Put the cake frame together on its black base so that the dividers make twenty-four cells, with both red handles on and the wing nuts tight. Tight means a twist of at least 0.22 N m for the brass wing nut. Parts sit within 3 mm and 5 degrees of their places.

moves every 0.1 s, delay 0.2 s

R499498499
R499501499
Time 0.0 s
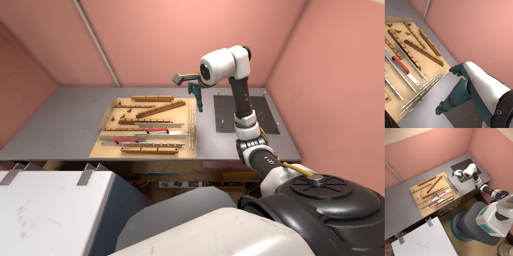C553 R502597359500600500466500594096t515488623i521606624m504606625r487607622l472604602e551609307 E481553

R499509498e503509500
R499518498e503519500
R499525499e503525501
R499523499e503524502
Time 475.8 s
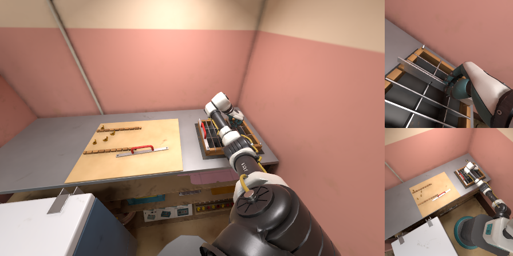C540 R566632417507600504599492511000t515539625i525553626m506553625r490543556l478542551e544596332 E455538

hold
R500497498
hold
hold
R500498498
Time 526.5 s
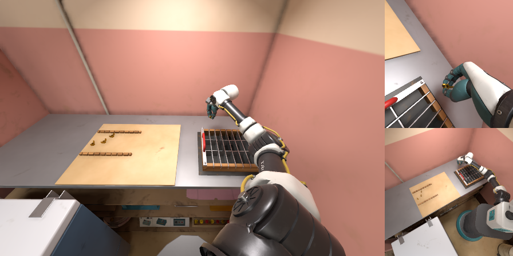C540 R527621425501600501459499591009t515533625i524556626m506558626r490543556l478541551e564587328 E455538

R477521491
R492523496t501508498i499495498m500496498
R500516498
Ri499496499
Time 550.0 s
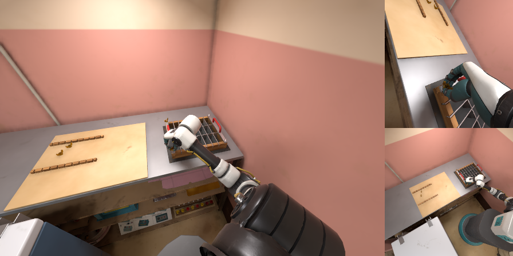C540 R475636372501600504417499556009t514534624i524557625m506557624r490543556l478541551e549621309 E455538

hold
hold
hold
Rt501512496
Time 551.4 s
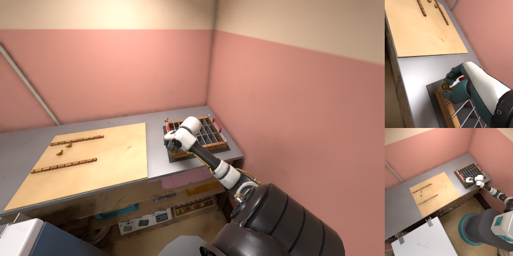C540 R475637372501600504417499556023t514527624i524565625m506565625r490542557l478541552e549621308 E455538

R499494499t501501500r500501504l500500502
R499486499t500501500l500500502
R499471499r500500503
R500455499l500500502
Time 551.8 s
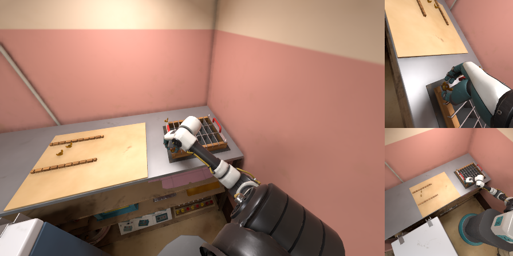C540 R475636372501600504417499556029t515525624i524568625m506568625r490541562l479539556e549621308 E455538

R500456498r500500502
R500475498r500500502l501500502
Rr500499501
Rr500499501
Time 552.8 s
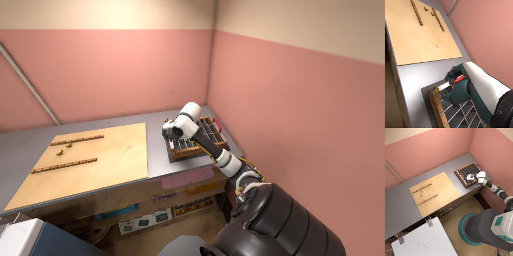C539 R475621372501600504417499556028t515525624i524568625m506568625r490540566l479539560e549615316 E455538

B525496554
B529496562
B533496569
B535496574
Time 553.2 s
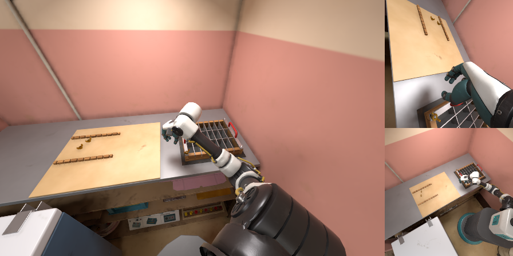C539 R475621372501600504417499556028t515525624i524568625m506568625r490540566l479539560e549615316 E455538

B536496578
B536496578
B535496574
B533496571
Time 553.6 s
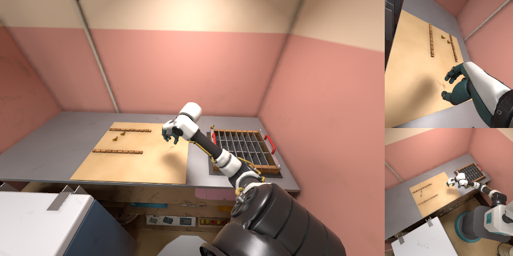C540 R475621371501600504417499556028t515525624i524568625m506568625r490540566l479539560e549615316 E455538

B530496564
B526496557
B522497547
B516498534
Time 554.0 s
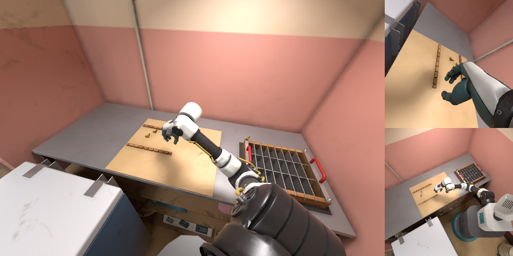C540 R475621371501600504417499556028t515525624i524568625m506568625r490540566l479539560e549615315 E455538

B510498521
hold
hold
hold
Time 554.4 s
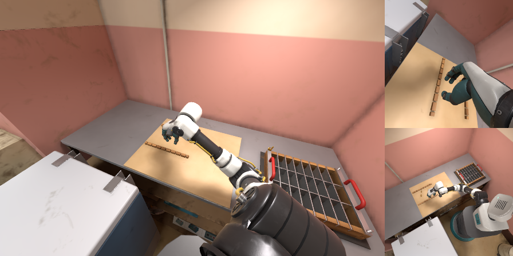C540 R476621371502600504417499556028t515525624i524568625m506568625r490540566l479539560e551614315 E455538

hold
hold
hold
hold
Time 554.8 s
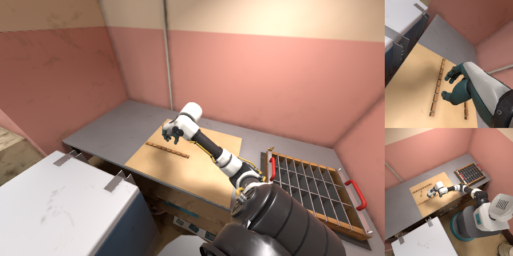C539 R475621371501600504417499556028t515525624i524568625m506568625r490540566l479539560e549614316 E455538

hold
hold
R493498518500503500500
R486498538499506500500
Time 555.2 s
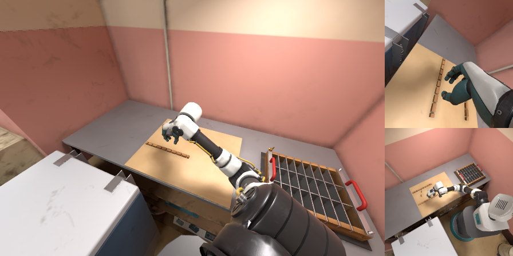C540 R475621371501600504417499556028t515525624i524568625m506568625r490540566l479539560e549615316 E455538

R480499549498508501500
R480499549499508501500
R481499549500508500500
R483498548500508500500
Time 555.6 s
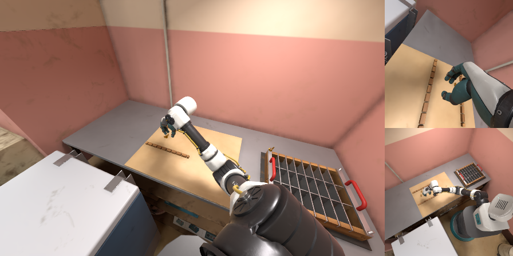C540 R470621386501600502422499563028t515525624i524568625m506568625r490540566l479539560e535615319 E455538

R484501545500508500500
R485507541500507501500
R488517530500505501500
R493525519501504500500
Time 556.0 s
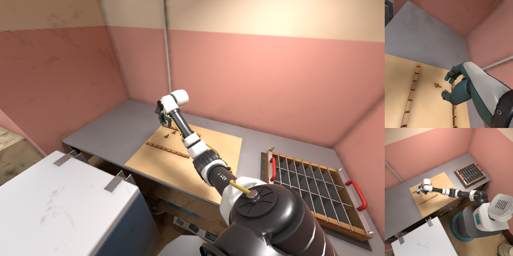C540 R462623408500600500430500572028t515525624i524568625m506568625r490540566l479539560e512605326 E455538

R497530508
R499530502501501500500
R500531498
R500528498
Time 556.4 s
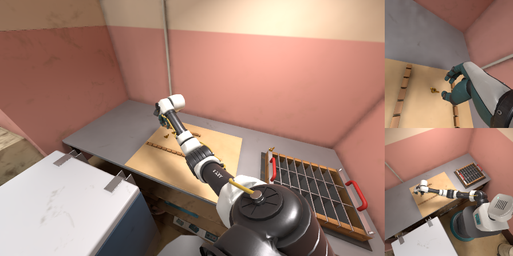C540 R460633413500600500433500574028t515525624i524568625m506568625r490540566l479539560e509604326 E455538

R500518498
hold
hold
R501497499
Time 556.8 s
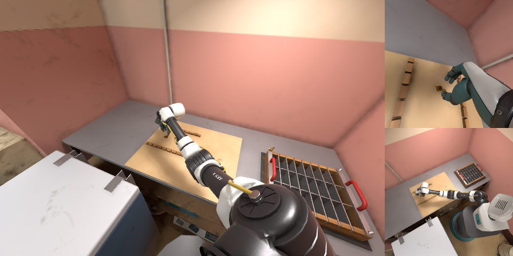C540 R460643413500600500433500574028t515525624i524568625m506568625r490540566l479539560e509606324 E455538

hold
hold
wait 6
R500498498
hold
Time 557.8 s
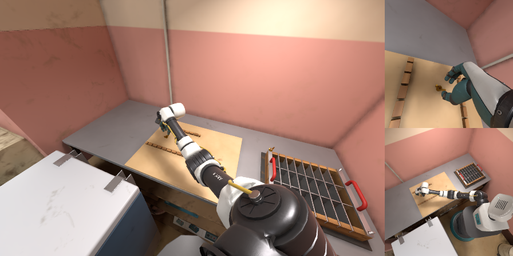C540 R460643413500600500433500574028t515525624i524568625m506568625r490540566l479539560e509606324 E455538

hold
R499504496500499500500
R497510494
R497513494
R499511497
R500511498
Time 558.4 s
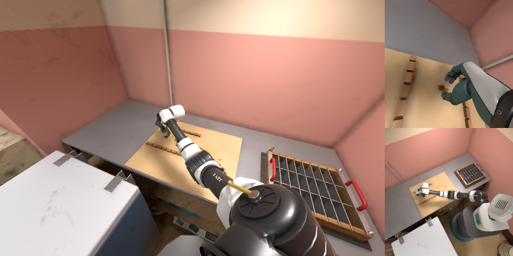C540 R460646412500600500432500574028t515525624i524568625m506568625r490540566l479539560e509607323 E455538

R500511498
R500507498
hold
hold
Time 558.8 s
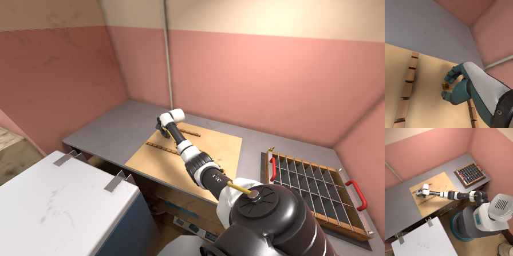C540 R460651412500600500432500574028t515525624i524568625m506568625r490540566l479539560e509608322 E455538

Rt500505500i500495500m500495500
hold
Rt500505500i500495500m500495500
Rt500505500i500495500m500495500
Rt500505500i500495500m500495500
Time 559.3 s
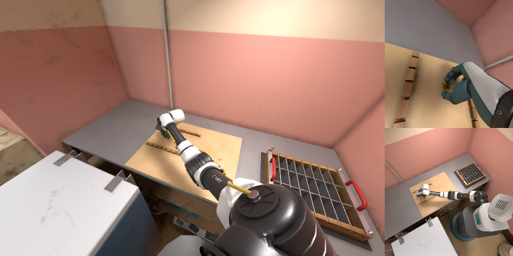C540 R460651412500600500432500574022t515528625i524565625m506565625r490540566l479539560e509609322 E455538

Rt500505500i500495500m500495500
Rt500506500i500495500m500495500
Rt500501499i500495500m501500500
Rt500505498i499499499m500499499
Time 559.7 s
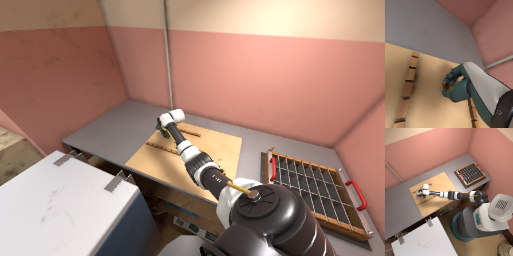C540 R460651412500600500432500574013t515532625i524559625m506559625r490540566l479539560e508608322 E455538

Rt501510497i499498498m500497498r500500499l500500499
Rt501513496i499497498m500495497r500500497l500500497
Rt501511497m500495498
Ri499495499r500500497l501500497
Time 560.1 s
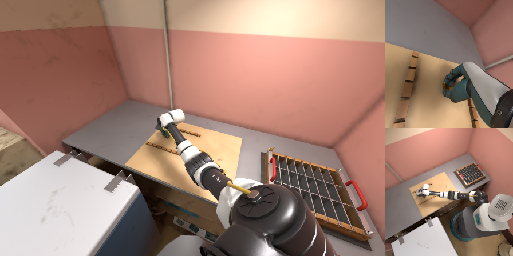C540 R460651412500600500432500574011t515532625i524558625m506558625r490540566l479539559e509609322 E455538

Rr500500497l501501497
Rr500500497
Rt501511497r500500497l500500498
Rr500500497l500500498
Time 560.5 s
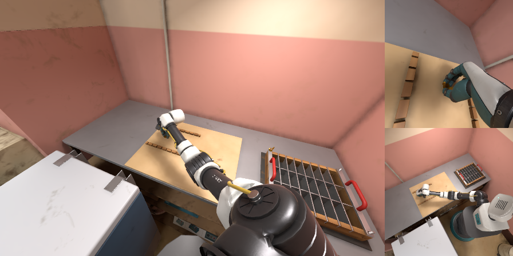C540 R460651412500600500432500574010t515534624i524558625m507558625r490540562l479539555e509609322 E455538

R500497498l500500498
R500491498m499494498r500501498l500501498
R500482499
R500471499
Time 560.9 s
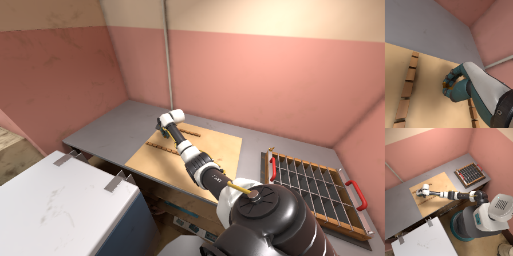C540 R460651412500600500432500574010t515534624i524558626m507558625r491540558l479540553e509609322 E455538

R500464499i499494498r499501499l500501499
R500457498
R500454499
R500452499t500511497i498494498r500502499
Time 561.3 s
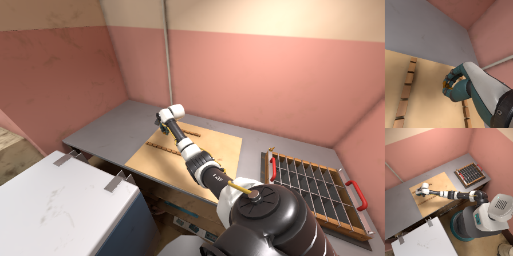C540 R460642412500600500432500574009t516534624i524558626m506558625r490541557l479541551e509607323 E455538

R500455499
R500470498
R500487498
hold
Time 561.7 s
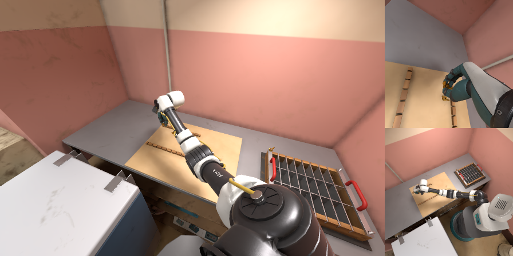C540 R460624412500600500432500574009t516534624i524558626m506558625r490543556l478541551e508602327 E455538

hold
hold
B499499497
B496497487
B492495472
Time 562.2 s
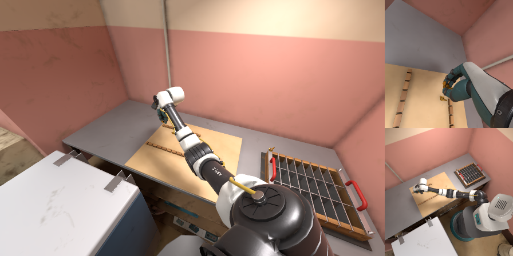C540 R460621412500600500432500574009t516534624i524558626m506558625r490543556l478541551e508601327 E455538

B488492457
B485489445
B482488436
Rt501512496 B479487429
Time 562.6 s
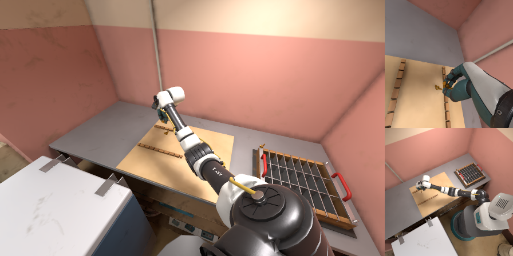C540 R460621412500600500432500574009t516534624i524558626m506558625r490543556l478541551e509601327 E455538

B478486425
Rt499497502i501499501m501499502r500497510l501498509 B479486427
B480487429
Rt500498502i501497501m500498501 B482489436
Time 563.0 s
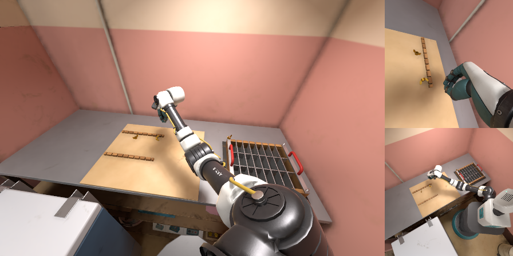C540 R460621412500600500432500574000t516543622i523553624m506553623r490543556l478541551e508601327 E455538

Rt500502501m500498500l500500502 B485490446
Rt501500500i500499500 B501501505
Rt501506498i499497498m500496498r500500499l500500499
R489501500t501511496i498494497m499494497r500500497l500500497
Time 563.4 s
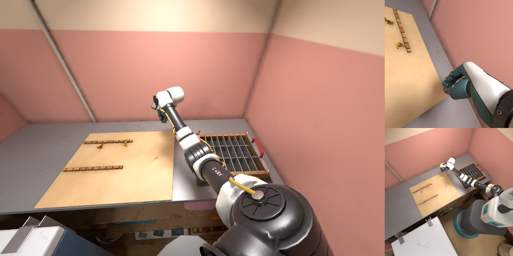C540 R459621412500600500432500574000t515540624i524551626m506551625r490540566l479539559e507601327 E454538

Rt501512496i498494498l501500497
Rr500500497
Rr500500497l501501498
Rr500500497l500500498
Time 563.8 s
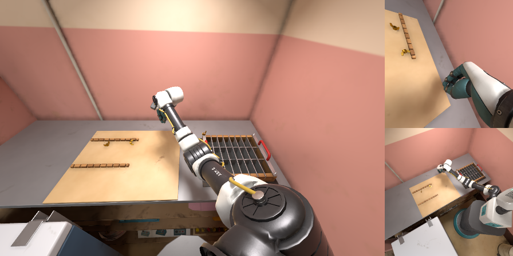C540 R460622412501600500432501574000t515543624i524550625m506550625r490540563l479539557e510601327 E455538

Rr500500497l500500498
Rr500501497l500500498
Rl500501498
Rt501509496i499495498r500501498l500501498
